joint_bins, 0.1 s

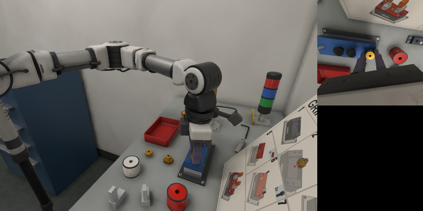R joints -37 91 92 99 90 88 -49, 750 -116 74, 1 0 -100, -23 -97 0, 24. Torso joints 626. Base. Camera 594 -459 409, 14 89 -44, 99 -17 -2

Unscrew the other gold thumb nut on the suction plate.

128 128 128 128 128 128 85 0 128 128 128 128
